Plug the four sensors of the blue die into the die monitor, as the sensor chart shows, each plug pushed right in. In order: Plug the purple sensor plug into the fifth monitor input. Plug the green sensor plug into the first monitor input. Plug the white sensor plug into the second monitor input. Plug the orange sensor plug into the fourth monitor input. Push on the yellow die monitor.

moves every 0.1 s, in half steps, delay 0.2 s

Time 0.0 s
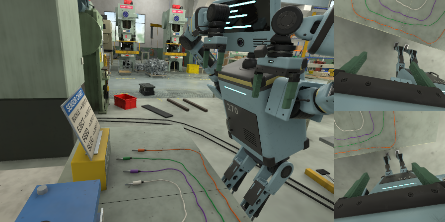C519 R548520462500600499472501596110e530488534 L575536387500600500471500596110e642503354

hold
B501502500
B503506500
B505512500
B508518500
B510523500
B512527500
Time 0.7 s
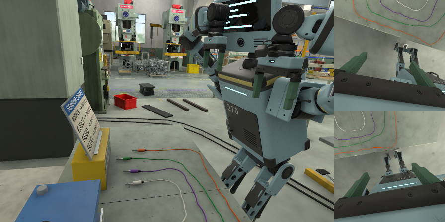C519 R547520459500600499472501596110e530488532 L575536384500600500471500596110e641503351

B514531500
B515533500
B516535500
B516536500
B516536500
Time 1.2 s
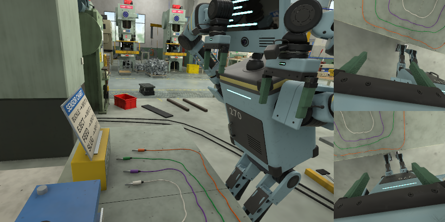C519 R545520442500600499472501596110e528488515 L572536366500600500471500596110e639503335

B515534500
B514531500
B512527501
B510523501
B508519500
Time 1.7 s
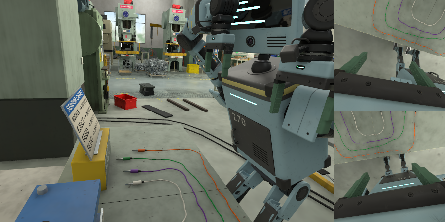C519 R542520421500600499472501596110e525488495 L569536346500600500471500596110e636503314

B506514499
B504507500
hold
hold
hold
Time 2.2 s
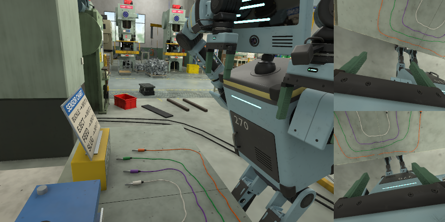C519 R541520413500600500472500596110e523488485 L568536337500600500471500596110e635503305

hold
hold
hold
hold
hold
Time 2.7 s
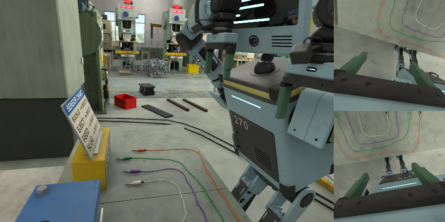C519 R541520413500600499472501596110e523488485 L568536338500600500471500596110e635503305

hold
hold
R488518501499502502460
R472538503500502506460
R454558506498504509460
R443574505497504511460
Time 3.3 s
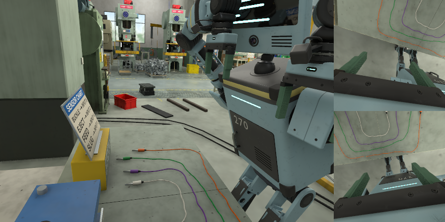C519 R540522413499600499472501596110e523488486 L568536338500600500471500596110e635503305

R438582506497506513460e475528521
R438584506498506515461e478526520
R438582506498506515500e476530519
R438582506498506515500e475534515
R436584507497506513500e476534512
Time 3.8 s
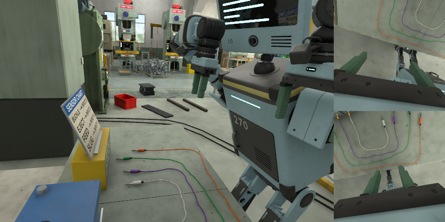C519 R525541415488599498477499597039e516496491 L568536338500600500471500596110e635503305

R438586506497504513500e478534510
R438582506498504515500
R438582506498506515500
R438582506496506516500
R436582507495506514500
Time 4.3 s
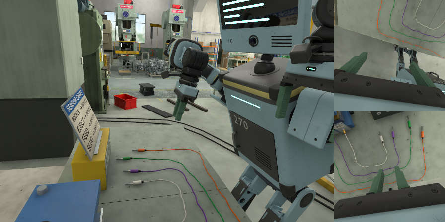C519 R508564417475597497481498598028e509505494 L568536338500600500471500596110e635503305

R436584507497506513500
R438584506498506515500e484536496
R439582506498506515500
R438582506498506515500
R438582506497504513500
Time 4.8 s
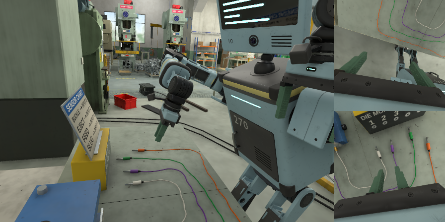C519 R490587419463593496487499599028e504516495 L568536338500600500471500596110e635503305

R441576505497504513500
R453560504497504511500
R468540502498504509500
R484518500
hold
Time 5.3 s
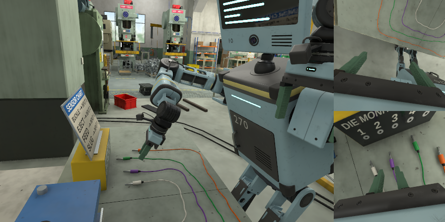C519 R474608420451587496492500600028e500530492 L568536338500600500471500596110e635503305

hold
hold
hold
R495520503500498500500
R489542507
R486556508500498500500
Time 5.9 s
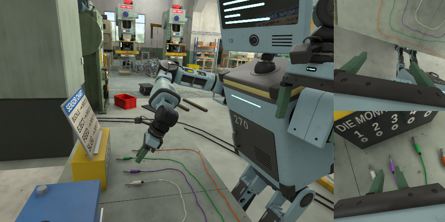C519 R473610420450587497493500600028e500530492 L568536338500600500471500596110e635503305

R485554504e496528493
R488548501
R493534498
R496518499
R498506501
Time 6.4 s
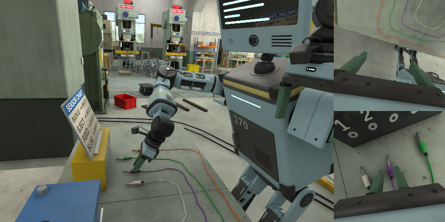C519 R469622421450587496491500600028e499538491 L568536338500600500471500596110e635503305

hold
R500500500500498500472
R500500500
hold
hold
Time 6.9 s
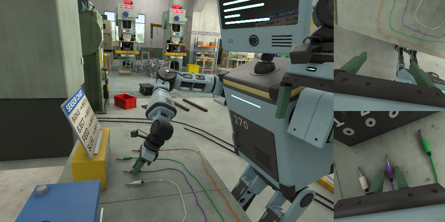C519 R469625421450587496491500600019e499539490 L568536338500600500471500596110e635503305

hold
hold
R496486507
R491470519
R481456538
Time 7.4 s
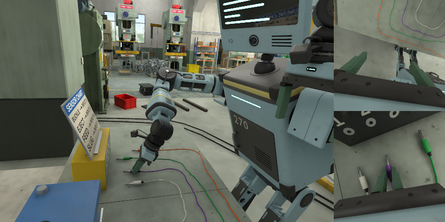C519 R469625421450587496491500600013e499539490 L568536338500600500471500596110e635503305

R471454555500498500500
R465466571500494500500
R463486580500490500500
R462496584500490500500e516490583
R464496584500490500500
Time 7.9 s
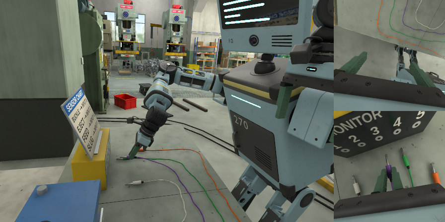C519 R462615435450586494488500599013e500533504 L568536338500600500471500596110e635503305

R464496574500492500500e521512577
R463496562500492500500e519520565
R463500539
R468502513
R481500499
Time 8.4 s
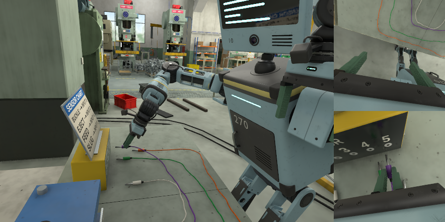C519 R452614455451587490479500598013e505534524 L568536338500600500471500596110e635503305

hold
hold
R500500500
hold
R496500499
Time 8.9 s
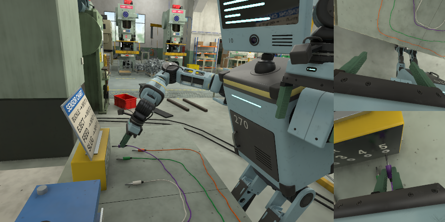C519 R449614455451586490479500598013e505535525 L568536338500600500471500596110e635503305

R492500500
R487500499
R482500496
R478500495500498500500
R476500494
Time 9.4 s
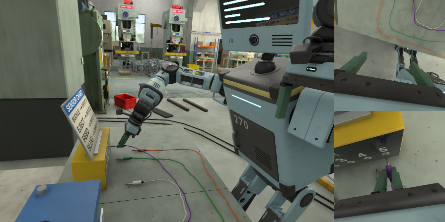C519 R447614455451587490479500598013e504535524 L568536338500600500471500596110e635503305

R476500494
R473498493
R474498495
R471498493
R471498493
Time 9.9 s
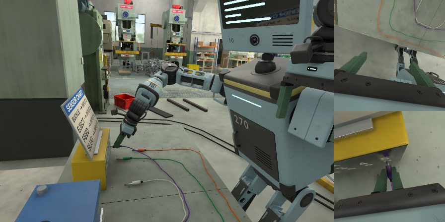C519 R442614454452587490479500598013e503536521 L569536338500600500471500596110e635503305

R476500494
hold
hold
hold
hold
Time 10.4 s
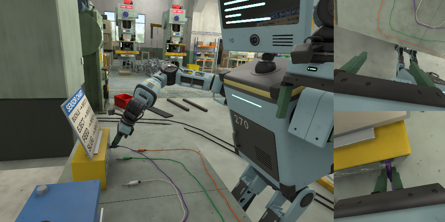C519 R439614454452587490479499598013e503536519 L569536338500600500471500596110e635503305

R493500498499500504510
R498500499499500504509
R500502500499500502500
R504498501498500501506
R509484502
R517472502
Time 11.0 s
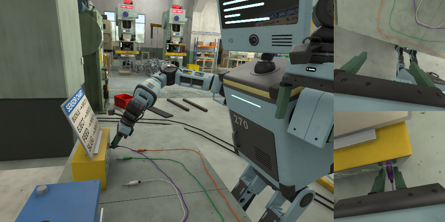C519 R439614453451587490479499598022e503536519 L568536338500600500471500596110e635503305

R540472494500498500500
R562476484
R574490474500496500500e505478505
R573500470500496500500e501484496
R558506476502496499500e497494490
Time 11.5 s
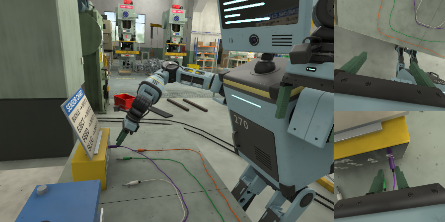C519 R447609452451587489478500598029e504533523 L568536338500600500471500596110e635503305

R537504484e498498492
R517502493e499500496
R505500497
hold
hold
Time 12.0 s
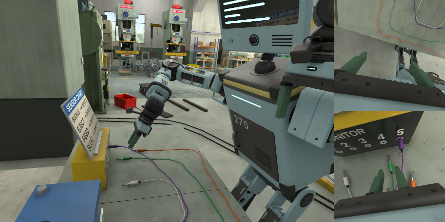C519 R460609447451586488475500597029e504530522 L568536338500600500471500596110e635503305

hold
hold
R494522500
R489544497
R484558496
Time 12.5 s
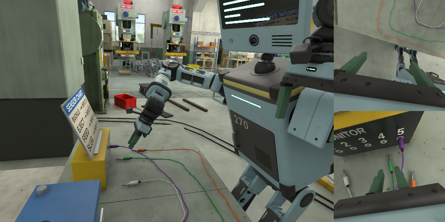C519 R460611446451587488475500597029e504532521 L568536338500600500471500596110e635503305

R484558496
R489550497
R491536498
R496520499
hold
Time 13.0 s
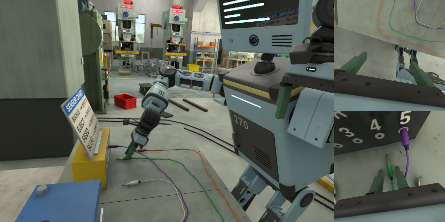C519 R456624445452587488475500597029e502540517 L568536338500600500471500596110e635503305

hold
R500500500500502500472
hold
R500500500
hold
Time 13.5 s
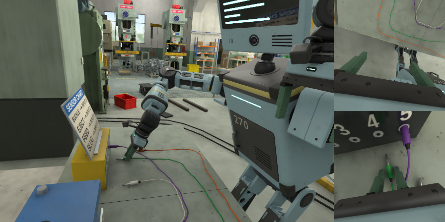C519 R456625445451587488476500597015e502541517 L568536338500600500471500596110e635503305

hold
hold
R502484491
R503470479
R505456457
R511454439e492472455
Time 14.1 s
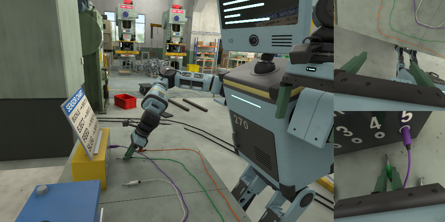C519 R457622443451587488476500597013e501539516 L568536338500600500471500596110e635503305

R514468422e489482437
R518486412500502500500e490496422
R519494408e493502417
R520498412500502500500e497504418
R517498417500502500500
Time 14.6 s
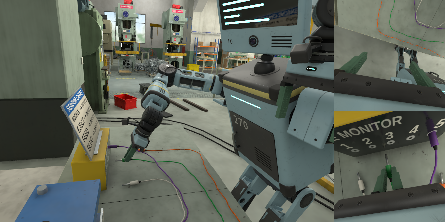C519 R460615423451587489477500597013e499535498 L568536338500600500471500596110e635503305

R507494426498502501500
R493500450
R479500477
R483498492
hold
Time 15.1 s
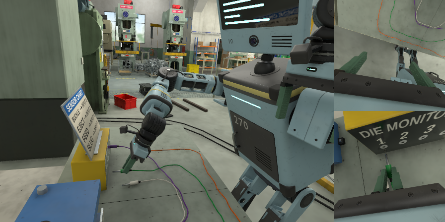C519 R461615407451587489478500598013e499538484 L568536338500600500471500596110e635503305

R500500500
hold
R498500501
R492500500
R487500497
R484500496
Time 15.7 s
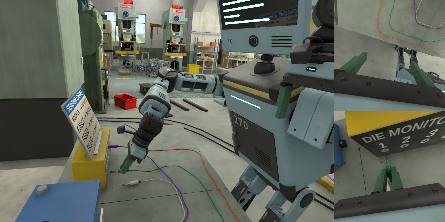C519 R459614407451587489478500598013e500538483 L568536338500600500471500596110e635503305

R482500494
R478500495
R476500496
R476500494
R471500493
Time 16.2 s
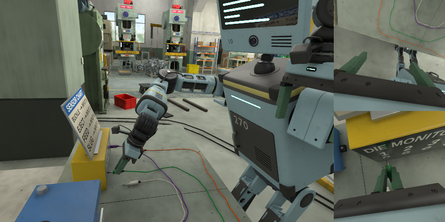C519 R455614406451587489478500598013e500539481 L568536338500600500471500596110e635503305

R474500495
R471498493
R471500493
R476500494
hold
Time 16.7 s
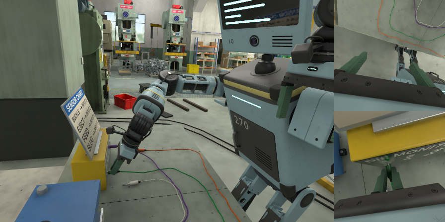C519 R450614405453587490479500598013e500541479 L569536338500600500471500596110e635503305

hold
hold
hold
R493500498499500504510
R498500499499500504509
hold
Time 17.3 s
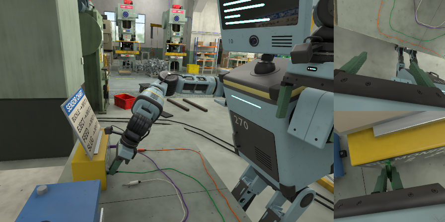C519 R450614405452587490479500598016e500542478 L568536338500600500471500596110e635503305

R504496501498500501506
R511480503
R524466504500498500500
R553468505500496500500
R583482503500494500500
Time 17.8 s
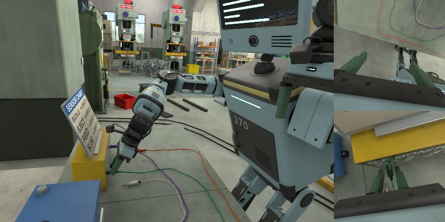C519 R451612405451587489479500598028e500540480 L568536338500600500471500596110e635503305

R598494501500492500500
R598504501502492499500e503478503
R577506500502494499500
R552504501500496500500
R527502499
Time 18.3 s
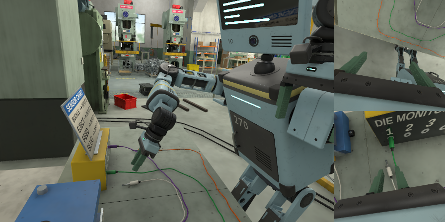C519 R475609405452586486472500596028e500532484 L568536338500600500471500596110e635503305

hold
hold
hold
R489522497502494499500
R478542495502488499500
R474556495499488498500
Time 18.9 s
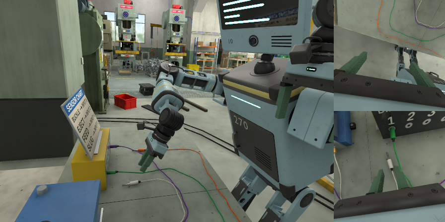C519 R478609405452586485471500596028e500532484 L568536338500600500471500596110e635503305

R474556495500490500500
R482550494500494500500
R490538494
R495520497
R498506501
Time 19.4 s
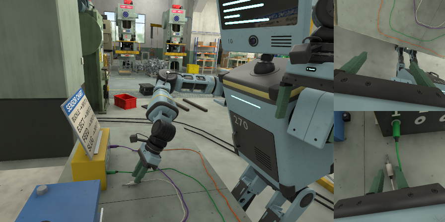C519 R472622404454587482463500593028e499541483 L568536338500600500471500596110e635503305

hold
R500500500500500500472
hold
hold
hold
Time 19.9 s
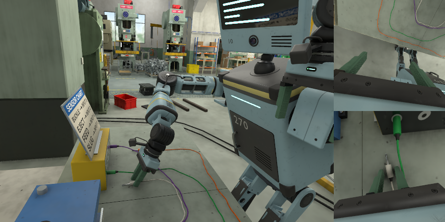C519 R472625403454587482463500593022e499543482 L568536338500600500471500596110e635503305

hold
hold
R499480502
R495456505
R489432513500502500500
R482424525500506500500
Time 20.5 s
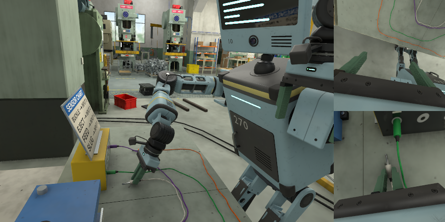C519 R471620404454587482463500593013e499540483 L568536338500600500471500596110e635503305

R466440550500516500500
R454470570500522500500e501476549
R452502562499518498500e499494535
R457520540502512499500
R467530517502508499500
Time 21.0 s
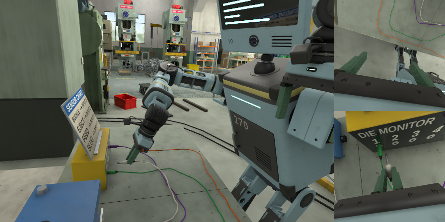C519 R463608415452587487474500597013e500533492 L568536338500600500471500596110e635503305

R478528502
R489518497
hold
hold
hold
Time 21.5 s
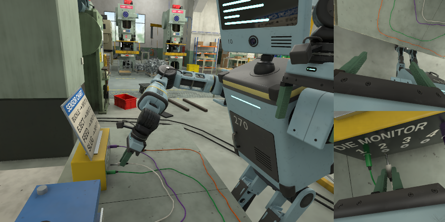C519 R457615419452587490479500598013e499536493 L568536338500600500471500596110e635503305

R494500500
R487500499
R484500496
R482500496498500501500
R480500495
R478500495
